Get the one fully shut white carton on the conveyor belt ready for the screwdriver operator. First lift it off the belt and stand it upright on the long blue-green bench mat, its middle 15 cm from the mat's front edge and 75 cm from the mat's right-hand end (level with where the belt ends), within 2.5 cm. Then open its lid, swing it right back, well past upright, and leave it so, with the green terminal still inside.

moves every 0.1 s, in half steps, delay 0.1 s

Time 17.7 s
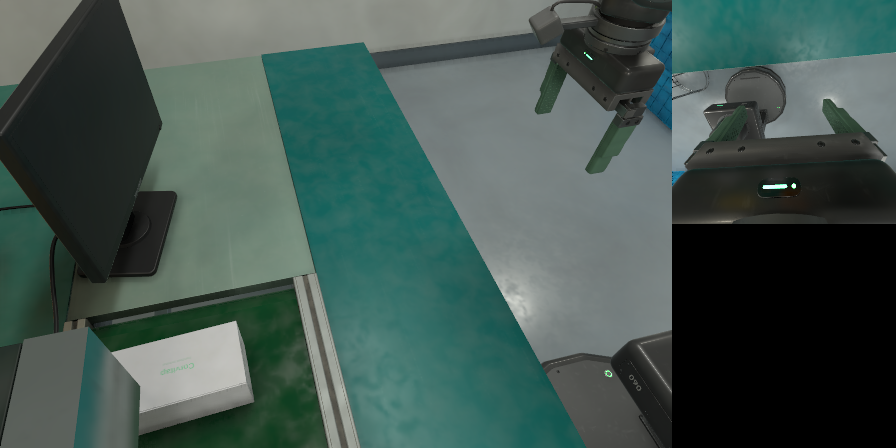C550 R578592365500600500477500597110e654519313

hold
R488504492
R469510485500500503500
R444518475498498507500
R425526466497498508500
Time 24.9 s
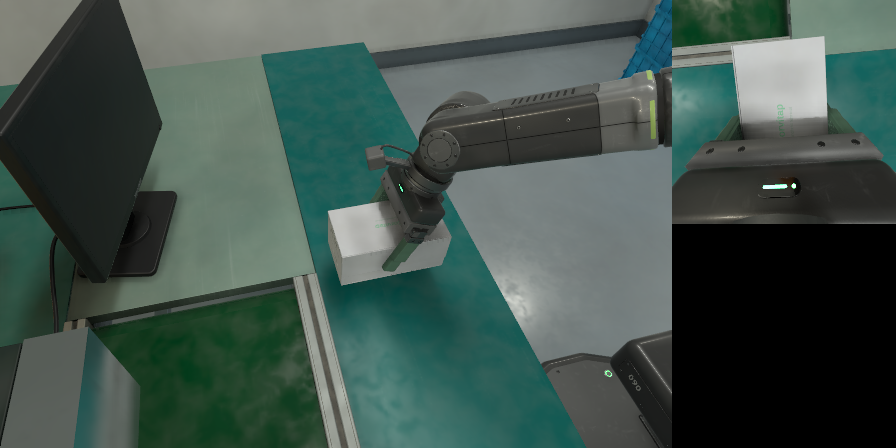C550 R523643364460591490476500597094e608533329

R536546524
R518536511
R508520503
hold
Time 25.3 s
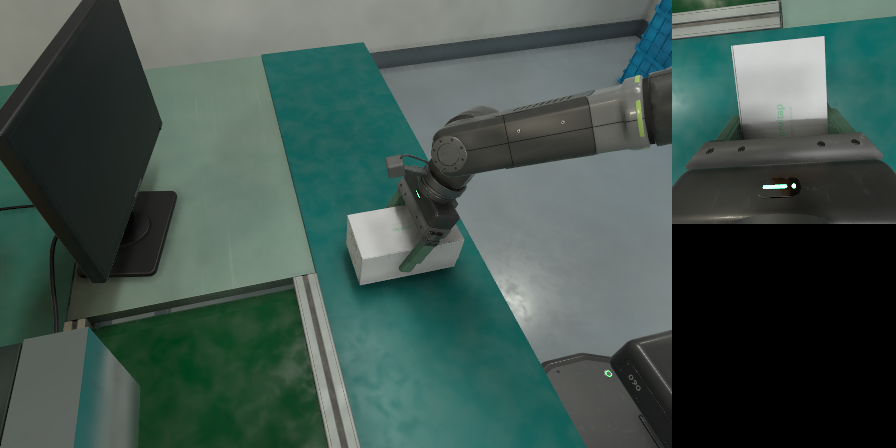C550 R529653369460591490476500597094e607535334

R501496499
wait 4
R501496499
hold
hold
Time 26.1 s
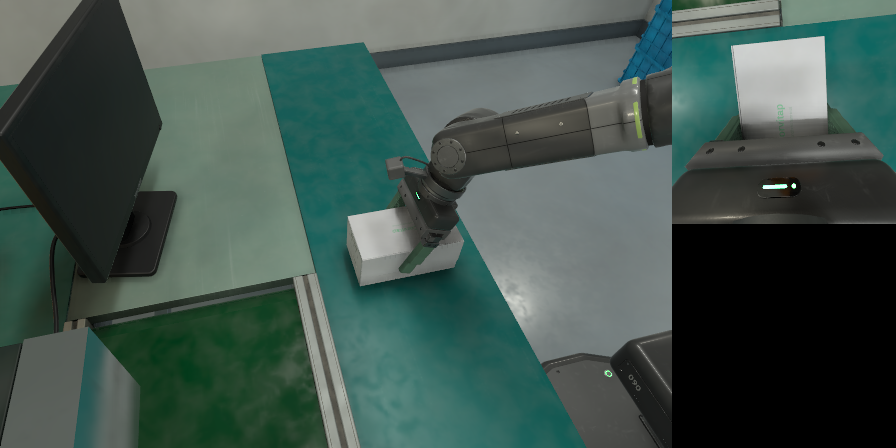C550 R529653369460591490476500597094e607535334

hold
R501498499
R501500499503502500500
R501504499
R501506499
R503506500
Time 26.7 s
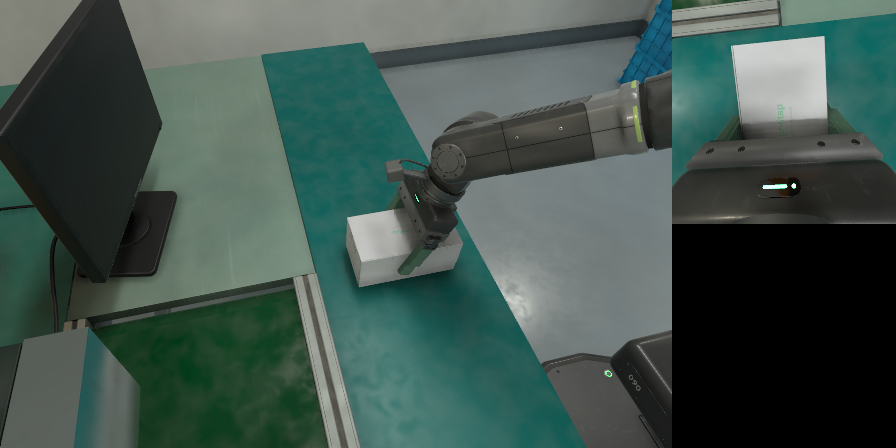C550 R529654369460591491477499597094e606536334

R503506500500500500516
R501498499
hold
hold
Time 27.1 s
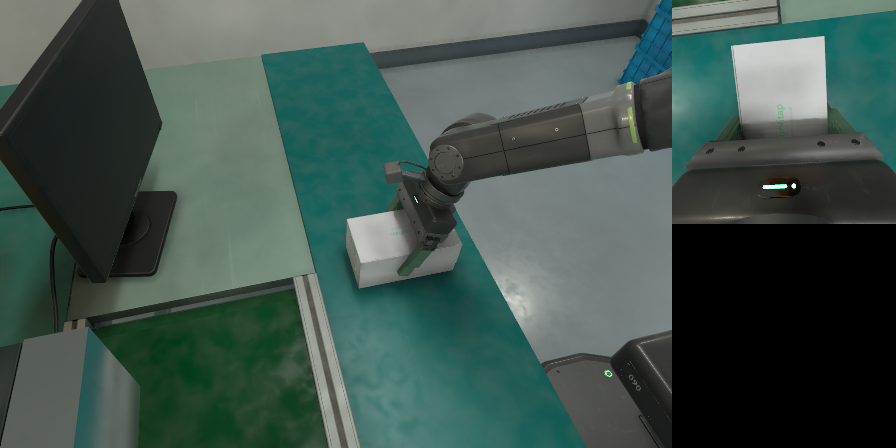C550 R529655369460591491477500597110e606536334

hold
hold
hold
R501496499506500492500
R504494499512500483500
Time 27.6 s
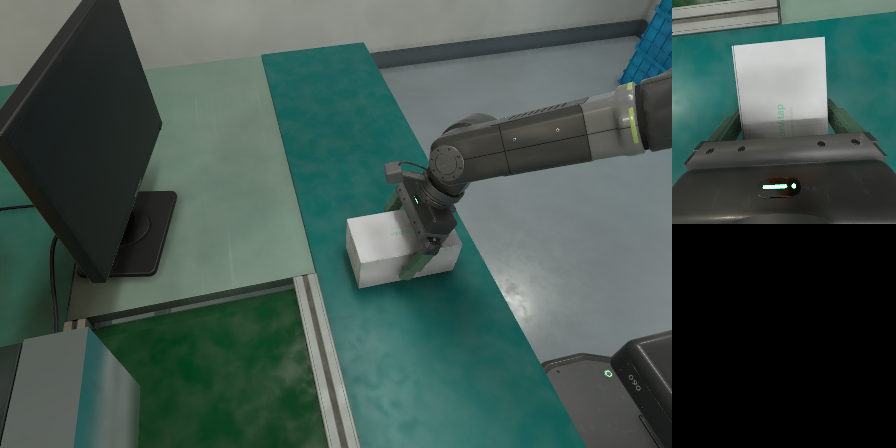C550 R529655369461592492477499597110e606536334

R503486497519500479500
R503478500526502478500
R504472499532502481500
R504470499534504484500
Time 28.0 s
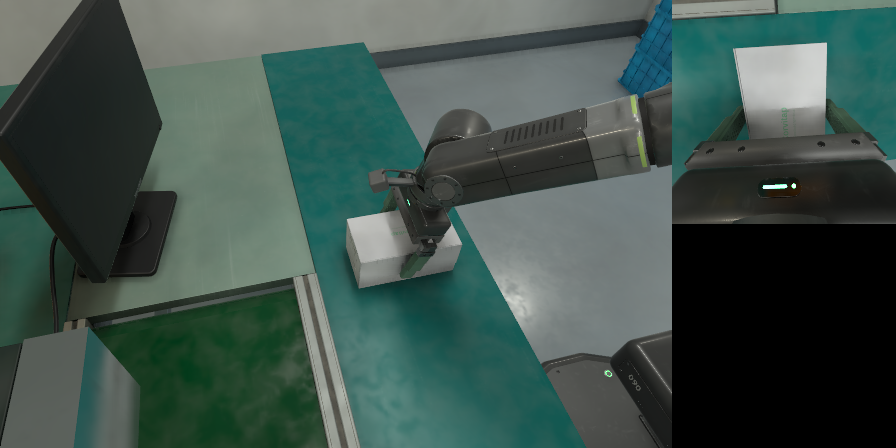C550 R530651369477597509477485596110e605535328

R504472496536504488500
R506476495537504493500
R507480493538504497500
R506486492538506500500
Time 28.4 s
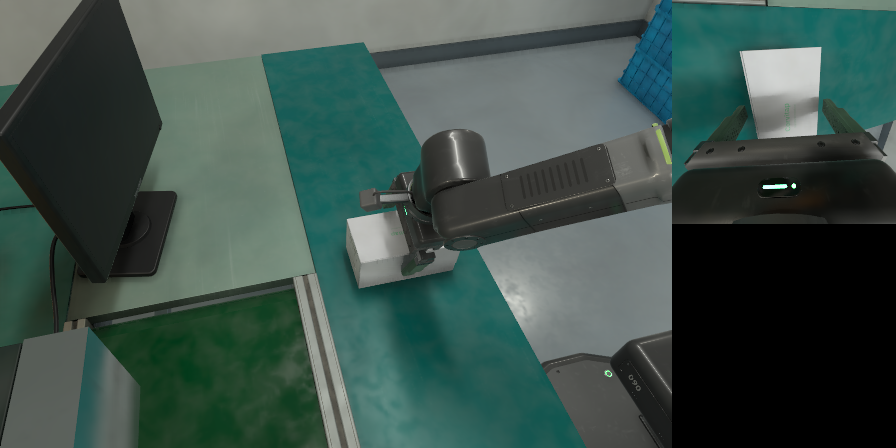C550 R530646368483592536478461590110e606534321

R507490490538504503500
R507494490538504503500
R507496490538504506500
R506500489538502506500
